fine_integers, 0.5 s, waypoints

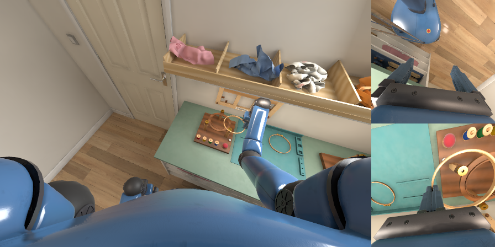R 548 -413 1013, -1 0 -100, 34 94 -1, 5. L 161 212 946, 0 0 -100, 0 100 0, 94. Base. Camera 100 0 1735, 55 0 -84, 0 -100 0
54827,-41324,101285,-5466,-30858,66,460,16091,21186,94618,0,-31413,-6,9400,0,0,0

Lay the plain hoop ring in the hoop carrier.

62067,-34085,98907,-2266,-31285,34,40,16094,21183,94616,0,-31413,0,9400,3,10,3
